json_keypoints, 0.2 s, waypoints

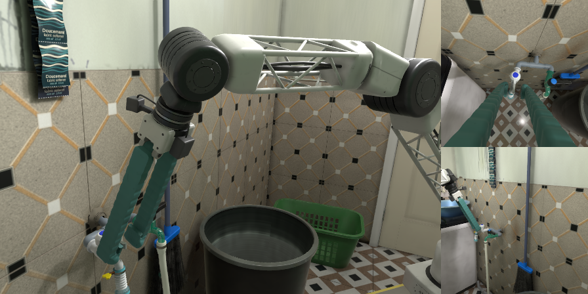R 1203 -17 859, 26 -33 -91, -77 -63 1, 45. Camera 1232 612 1240, -34 -90 -27, -94 35 4
{"arm": {"points": [1171.2, 22.4, 967.3, 1227.8, 3.3, 858.4, 1177.8, -37.7, 858.7]}}

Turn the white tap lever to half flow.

{"arm": {"points": [1171.4, 21.4, 964.8, 1213.6, -10.1, 856.3, 1194.5, -25.8, 856.2]}}
